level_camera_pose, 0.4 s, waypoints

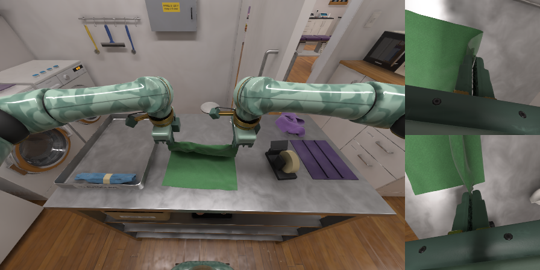R 115 355 310, 0 98 18, 1 -18 98, 2. L -115 362 330, 0 98 18, 1 -18 98, 4. Base. Head 0 45. Camera 477, 0 71 71, 100 0 0
R529589328500598518501482598002 L471591333500598518501482598004 B500500500 E500500

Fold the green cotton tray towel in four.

R528597317500598521502479598003 L470598323501598521502479598006
